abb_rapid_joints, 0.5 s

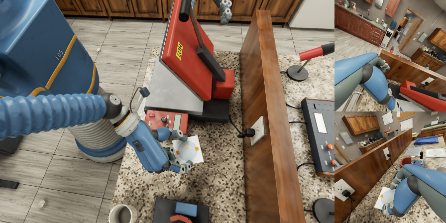R joints 136 34 24 118 48 57 8, 770 -358 130, 65 28 -71, 30 -95 -10, 43, tips 27 27 198, 27 120 200, 11 72 101, -19 68 90. L joints 135 46 31 98 -15 -9 24, 808 229 255, 13 -83 -54, -96 -23 13, 154, tips 26 17 196, 37 -167 199, 7 -168 200, -22 -169 194. Torso joints 264. Camera 776 -536 781, -13 45 -88, 99 15 -7
T_ROB_R: MoveAbsJ [135.7,33.5,23.9,118.5,47.7,56.8,7.6], vmax, fine, tool0;
T_ROB_R: g_MoveTo 43.5;
T_ROB_R: Set_thumb [26.9,26.7,198.1];
T_ROB_R: Set_index [26.5,120.5,200.1];
T_ROB_R: Set_middle [11.0,71.7,101.2];
T_ROB_R: Set_ring [-18.5,68.3,90.2];
T_ROB_L: MoveAbsJ [134.6,46.3,31.0,97.6,-15.2,-9.3,24.5], vmax, fine, tool0;
T_ROB_L: g_MoveTo 153.6;
T_ROB_L: Set_thumb [26.4,17.3,196.4];
T_ROB_L: Set_index [37.1,-167.0,198.5];
T_ROB_L: Set_middle [7.0,-167.6,199.6];
T_ROB_L: Set_ring [-22.1,-168.6,193.7];
Set_torso [264.2];

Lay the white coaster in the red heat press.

T_ROB_R: MoveAbsJ [139.4,33.9,28.1,128.6,39.5,53.0,5.2], vmax, fine, tool0;
T_ROB_R: g_MoveTo 28.5;
T_ROB_R: Set_thumb [27.1,36.0,197.1];
T_ROB_R: Set_index [27.6,110.3,198.9];
T_ROB_R: Set_middle [11.0,71.7,101.1];
T_ROB_R: Set_ring [-18.5,67.4,90.5];
T_ROB_L: MoveAbsJ [134.5,46.2,31.0,97.5,-15.2,-9.1,24.5], vmax, fine, tool0;
